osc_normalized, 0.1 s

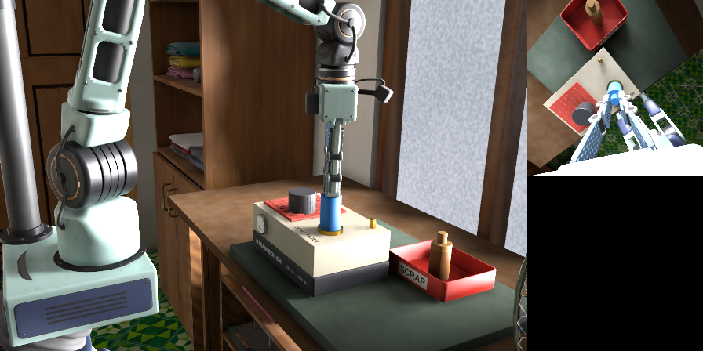R 431 -90 216, 0 1 -100, -43 -90 0, 17. Base. Camera -77 -858 494, 42 87 -28, 90 -43 0

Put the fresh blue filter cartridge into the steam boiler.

[-0.001, 0.000, -0.064, 0.000, 0.000, 0.000, 1.00, 0.000, 0.000, 0.000]
